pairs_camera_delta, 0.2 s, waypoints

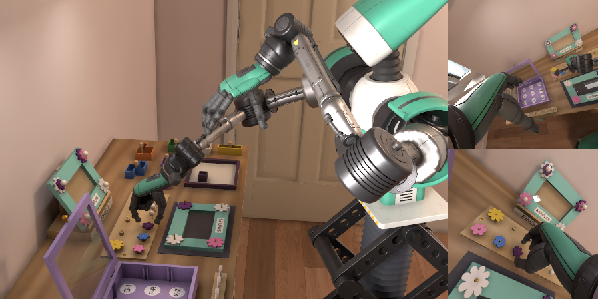R -203 183 1482, -5 91 40, -99 -9 7, 21, tips 15 22 124, 15 71 125, 6 43 74, -10 40 66, -21 39 60. L 23 -52 1164, -3 91 41, 99 -4 15, 96, tips 15 12 123, 21 -106 124, 4 -106 125, -13 -107 122, -28 -104 102. Camera 1617, 2 -91 -41

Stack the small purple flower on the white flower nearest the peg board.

R: position x=+0 y=+11 z=+5 rotation rx=+0.0 ry=+0.4 rz=+0.2 grip=-1 thumb thumb_x=+0 thumb_y=+1 thumb_z=+0 index index_x=+0 index_y=+0 index_z=+0 middle middle_x=+0 middle_y=+0 middle_z=-1 ring ring_x=+0 ring_y=+0 ring_z=-1 little little_x=+0 little_y=+0 little_z=+0 | L: position x=+0 y=+0 z=+0
